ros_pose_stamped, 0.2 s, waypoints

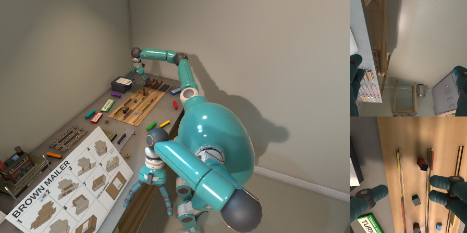R 409 -594 106, -2 0 -100, -90 43 2, 54, tips 0 -36 135, 12 35 135, -12 35 135. L 299 381 207, 12 46 -88, -96 27 1, 126, tips 0 75 145, 12 -74 147, -12 -74 147. Base. Camera 273 717 866, -9 -77 -63, -100 6 6
right_pose: {position: {x: 0.4089, y: -0.5938, z: 0.1064}, orientation: {x: 0.533, y: -0.846, z: -0.006, w: 0.008}}
right_gripper: {position: 0.0544}
right_thumb: {thumb_x: 0.0000, thumb_y: -0.0364, thumb_z: 0.1348}
right_index: {index_x: 0.0115, index_y: 0.0351, index_z: 0.1345}
right_middle: {middle_x: -0.0115, middle_y: 0.0350, middle_z: 0.1351}
left_pose: {position: {x: 0.2992, y: 0.3814, z: 0.2073}, orientation: {x: -0.586, y: 0.771, z: 0.153, w: 0.195}}
left_gripper: {position: 0.1261}
left_thumb: {thumb_x: 0.0000, thumb_y: 0.0752, thumb_z: 0.1454}
left_index: {index_x: 0.0115, index_y: -0.0741, index_z: 0.1465}
left_middle: {middle_x: -0.0115, middle_y: -0.0741, middle_z: 0.1465}
base: {forward: 0.0000, left: 0.0000, turn_left: 0.000}

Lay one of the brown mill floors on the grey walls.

right_pose: {position: {x: 0.3857, y: -0.6545, z: 0.1064}, orientation: {x: 0.533, y: -0.846, z: -0.003, w: 0.007}}
right_gripper: {position: 0.0482}
right_thumb: {thumb_x: 0.0000, thumb_y: -0.0354, thumb_z: 0.1369}
right_index: {index_x: 0.0115, index_y: 0.0318, index_z: 0.1345}
right_middle: {middle_x: -0.0115, middle_y: 0.0319, middle_z: 0.1351}
base: {forward: -0.0001, left: -0.0001, turn_left: 0.000}
